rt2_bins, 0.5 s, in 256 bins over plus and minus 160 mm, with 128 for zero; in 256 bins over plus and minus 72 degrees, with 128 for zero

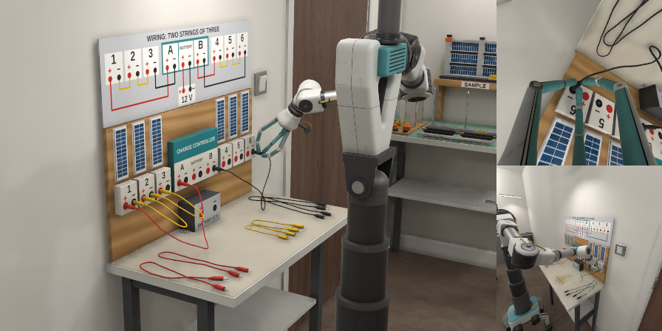R 617 -551 970, 61 0 -79, -2 100 -1, 13, tips 0 -12 200, 11 7 200, -11 6 200. Base. Camera -625 1631 1631, 49 -83 -27, -86 -51 0

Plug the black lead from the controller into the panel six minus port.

0 127 128 126 130 72 126 238 128 128 128 128 128 128 128 128 128 128 128 128
